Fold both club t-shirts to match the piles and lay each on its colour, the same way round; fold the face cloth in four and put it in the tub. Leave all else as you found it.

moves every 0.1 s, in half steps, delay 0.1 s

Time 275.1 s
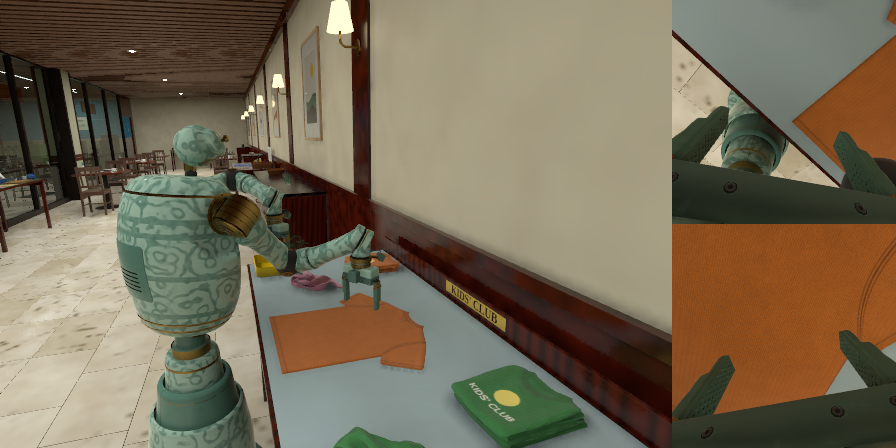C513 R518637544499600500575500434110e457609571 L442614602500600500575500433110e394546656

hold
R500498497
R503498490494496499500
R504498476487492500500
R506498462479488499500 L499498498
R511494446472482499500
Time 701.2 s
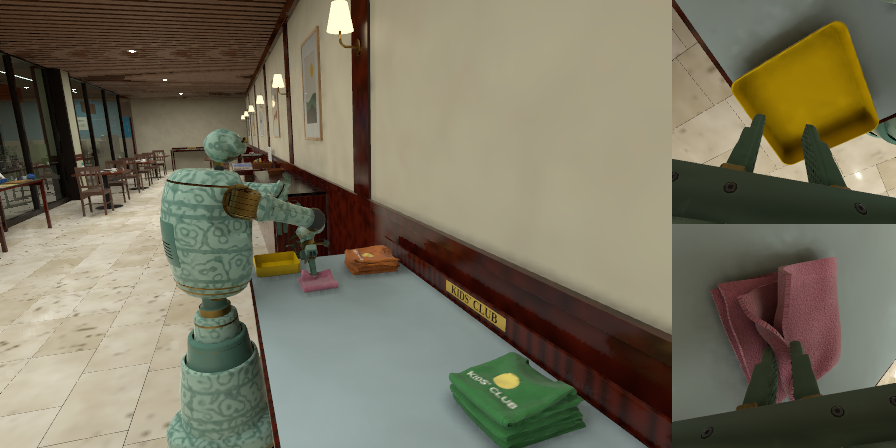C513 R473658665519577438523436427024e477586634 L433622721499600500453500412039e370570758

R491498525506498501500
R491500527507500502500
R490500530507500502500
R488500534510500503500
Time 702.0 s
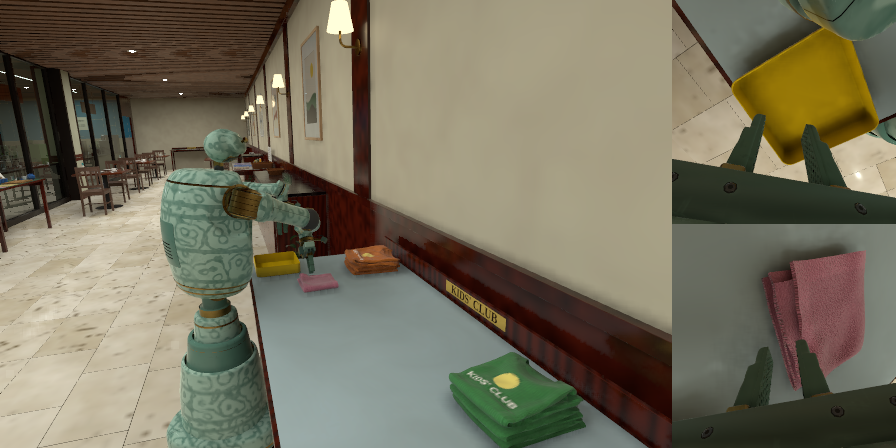C513 R469657677516583446525444421026e471587639 L433622721499600500453500412039e370570758

R498486504515500503503
R498480504514500505500
R498474501514500505500
R500470500512500503500
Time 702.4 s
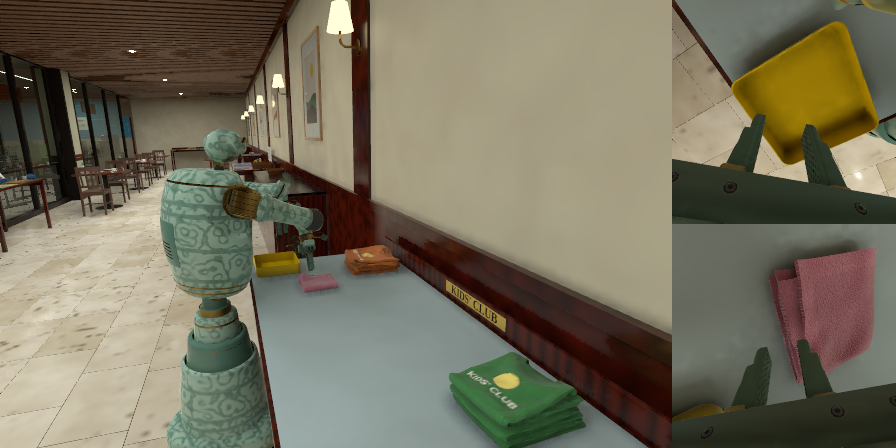C513 R469655678514588455526453416029e476586634 L433622721499600500453500412039e370570758

R500470500511500504500
R498472501511500504500
R497472500510500503500
R499474498507500502500
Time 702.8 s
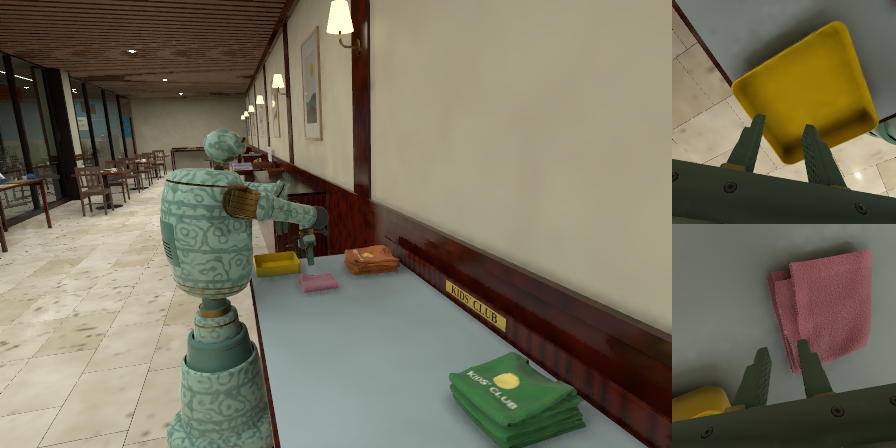C513 R469649678512592463528461412029e481583630 L433622721499600500453500412039e370570758

R499478498505500504500
hold
R500494500
hold
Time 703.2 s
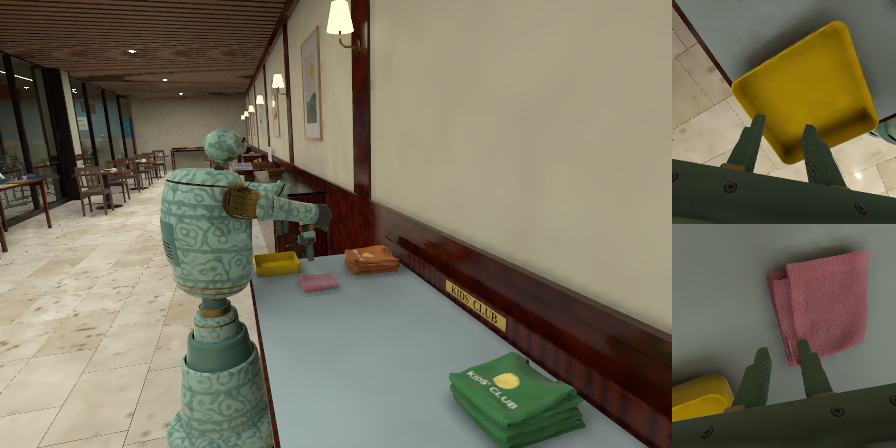C513 R469645678510594467528466410029e484580628 L433622721499600500453500412039e370570758

hold
R503496485508500501504 L482492506500492500500
R509494465515500503507 L464486512500486500500
R513492452520500507500e541516415 L448480518500480500500
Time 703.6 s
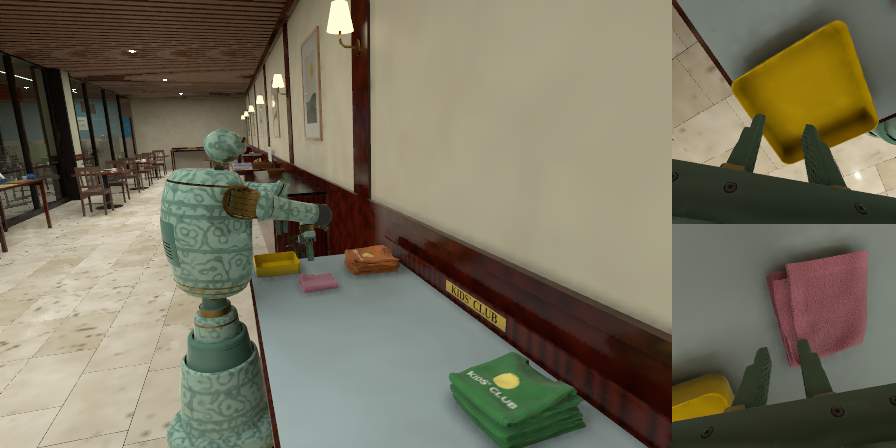C513 R469644677510595469528468410032e485580626 L431621721499600500455500411039e369570758

R516492445523500507504e537522401 L440478521500474500500
R518496438527500509500 L431474525500470500500
R518496435530500510503 L423470524500468500500
R517498434529500508500 L416470522500466500500
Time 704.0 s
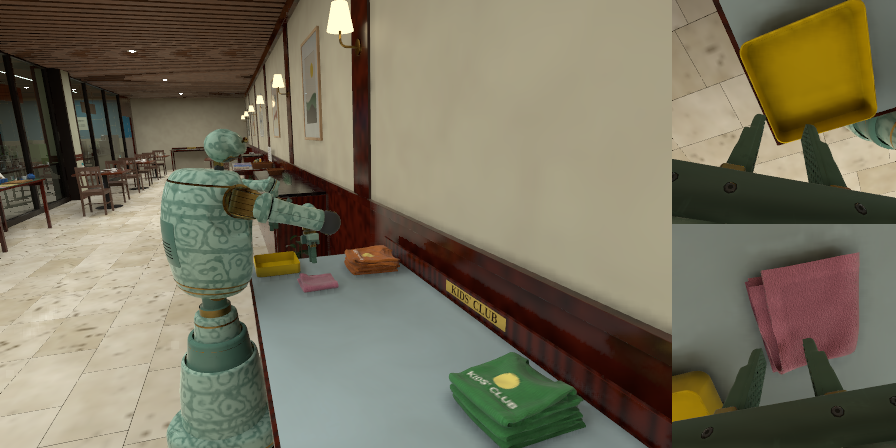C513 R472643666504599486530486406040e493584605 L419617726500600500472500404039e355565761

R518502435523500507500 L412468523500464500500
R519508440518500507500 L415470520500466500500
R517512444515500506504 L416472519500466500500
R514514449514500505500 L424474516498468501500
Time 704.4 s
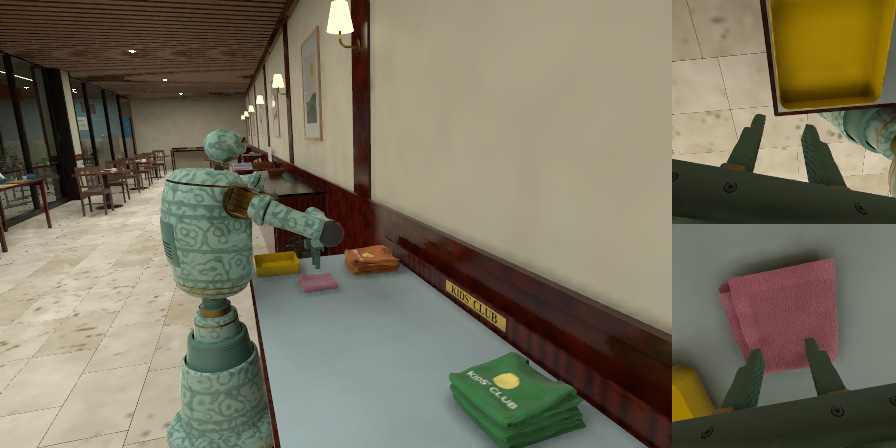C513 R476643653499600505530505405043e494587580 L402611731501600500496500400039e334560760

R511516456512500503500 L429474512500472503500
R512516466510500503500 L440478511500478503500
R508514474507502502500 L453484508500482500500
R503508485 L474492505500490500500
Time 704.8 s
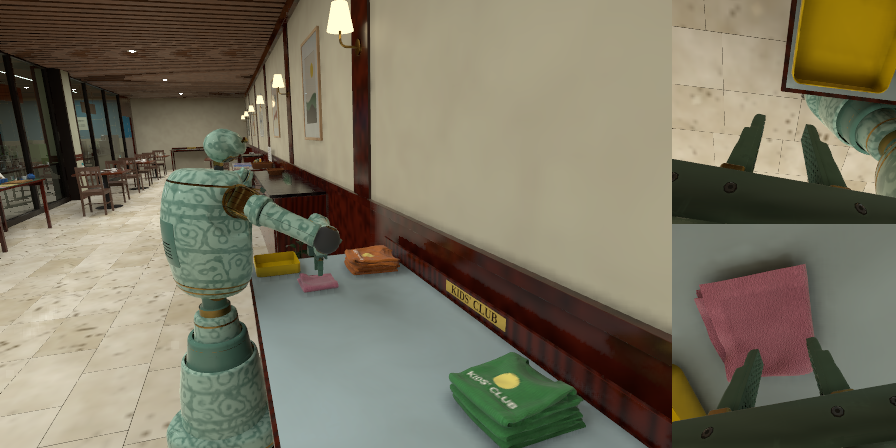C513 R479647643496599514530514406047e491588564 L387606733501600500517500401039e317558754

L490496500
hold
hold
R502510499501502502500
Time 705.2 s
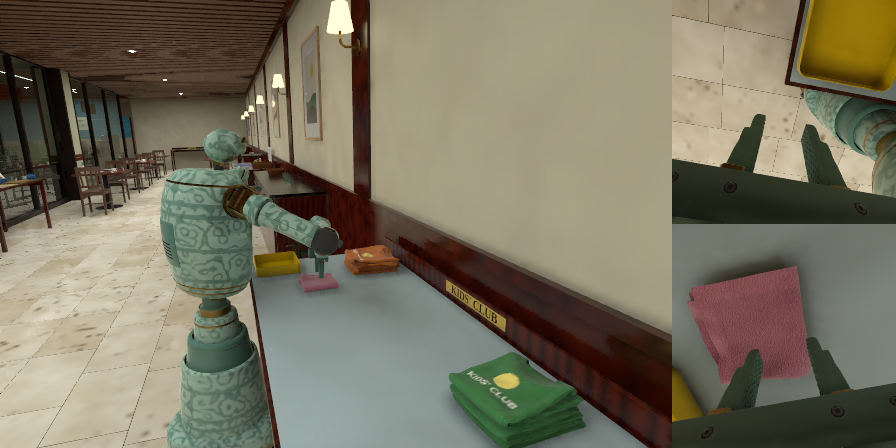C513 R480648642496599515529516406047e490588561 L384604734501600500521500402039e313558752

R502522499
R503532498504504502500 L500500500
R503536500506506501500
R502538499503506500500
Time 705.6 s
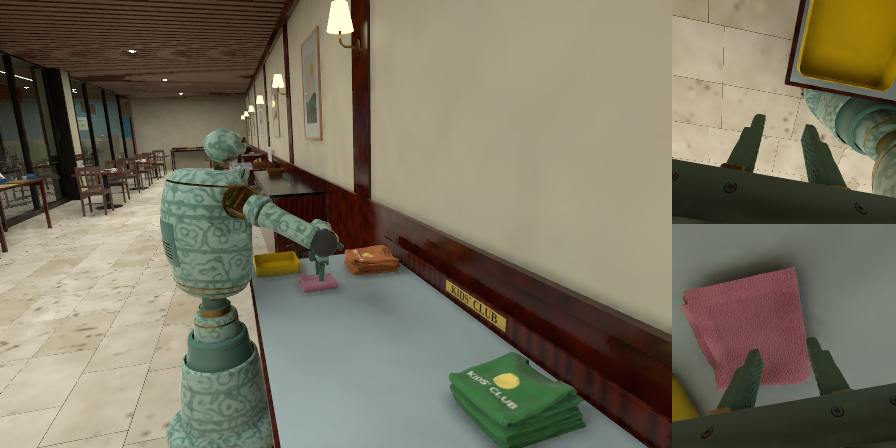C513 R480652642495598517527517405047e489590560 L384604734501600500521500402039e313558752

R500538500
R501534502
R500526500
R500514500
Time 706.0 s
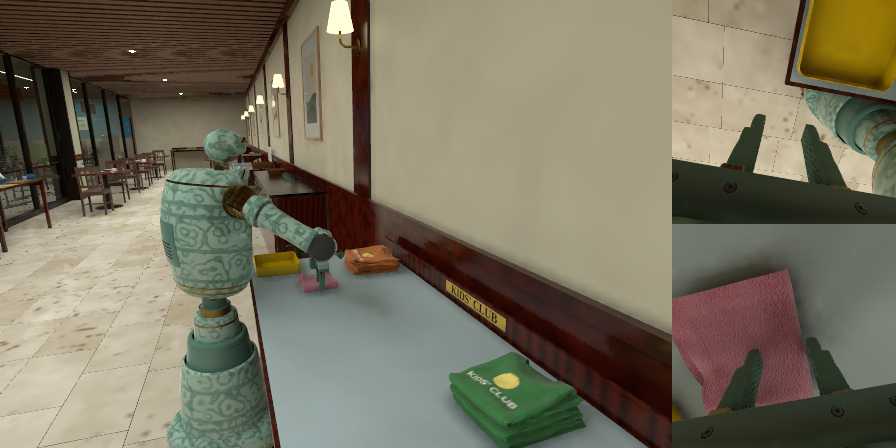C513 R481660642495598518525518405047e487594560 L384605734500600500521500402039e313558752

hold
hold
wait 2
R500502500
R498504501
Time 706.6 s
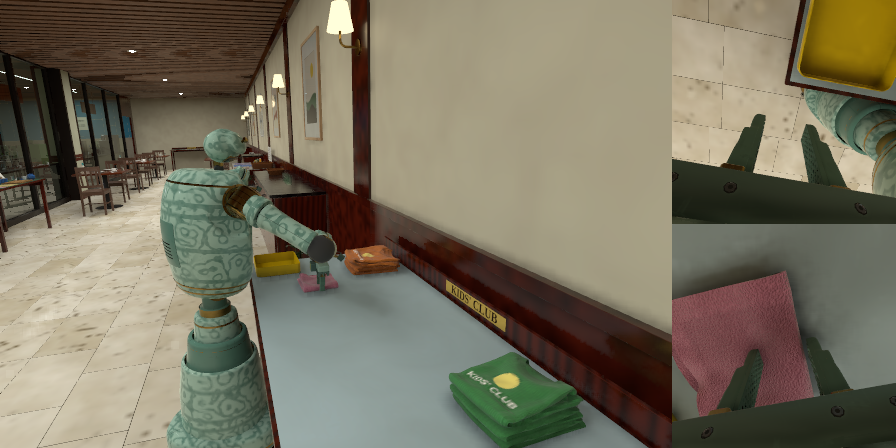C513 R481662642495598518525519405047e487594560 L384605734500600500521500402039e313558752

R498506501
hold
R500504500
hold
